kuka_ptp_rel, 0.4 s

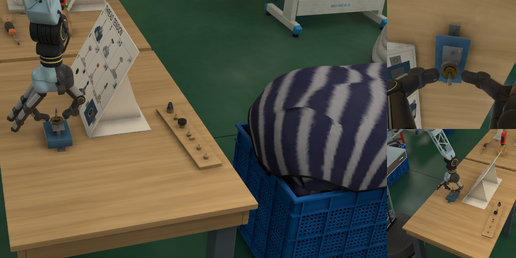R joints 4 45 25 120 -45 25 -121, 589 159 66, 0 0 -100, -100 4 0, 36, tips 0 -33 158, 30 117 163, 0 26 160, -30 119 162. Torso joints 562. Camera 251 -1349 952, 40 76 -51, 90 -43 6

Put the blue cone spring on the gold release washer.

PTP_REL {A1 0.19, A2 -0.21, A3 0.24, A4 0.05, A5 0.16, A6 0.21, A7 -0.15}
GRIP(30.2)
SET_thumb({thumb_x 0.0, thumb_y 5.9, thumb_z -0.8})
SET_index({index_x 0.0, index_y 2.3, index_z -1.4})
SET_middle({middle_x 0.0, middle_y -1.1, middle_z 0.1})
SET_ring({ring_x 0.0, ring_y 3.1, ring_z -2.1})
